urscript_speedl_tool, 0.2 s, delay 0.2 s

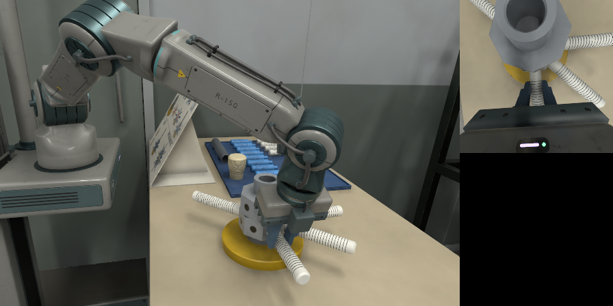R 102 325 470, -8 94 32, 97 0 24, 22. Base. Camera 391, 1 33 94, 100 -4 0

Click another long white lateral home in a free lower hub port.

speedl(in_tool([0.005, -0.001, -0.011, 0.00, 0.00, 0.00]), a=5)
rq_move(168)
set_base([0.000, 0.000, 0.00])
